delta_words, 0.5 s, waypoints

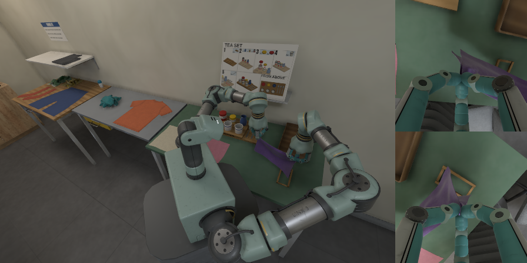R 382 705 539, 5 100 4, -49 6 -87, 0, tips 0 -10 143, 5 4 142, -5 4 141. L 248 703 712, 11 99 4, 98 -12 18, 0, tips 0 8 143, 6 -4 142, -4 -1 140. Base. Camera 892, -8 66 75, 99 13 0

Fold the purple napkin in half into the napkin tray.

R right 15 away 8 tipaway 3 cw 16 tipright 2 open 24t500523485i474484476m526484477 L right 48 away 28 tipaway 3 cw 7 tipright 6 open 26t500477484i473516475m524513479 B500500500
